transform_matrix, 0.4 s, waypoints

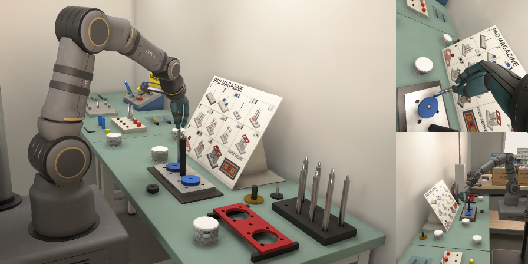R 454 260 1006, 1 0 -100, 80 61 1, 6, tips 13 30 105, 20 48 105, 6 51 106. Base. Camera -48 -817 1340, 45 85 -29, 89 -46 3
matrix: -0.606 0.795 0.009 0.454 0.795 0.606 0.000 0.260 -0.005 0.007 -1.000 1.006; gripper: 0.006; thumb: 0.013 0.030 0.105; index: 0.020 0.048 0.105; middle: 0.006 0.051 0.106
base: 0.000 0.000 0.000

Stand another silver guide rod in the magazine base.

matrix: -0.374 0.927 0.003 0.501 0.927 0.374 0.002 0.121 0.001 0.004 -1.000 1.034; gripper: 0.025; thumb: 0.013 0.020 0.104; index: 0.020 0.058 0.105; middle: 0.006 0.059 0.106
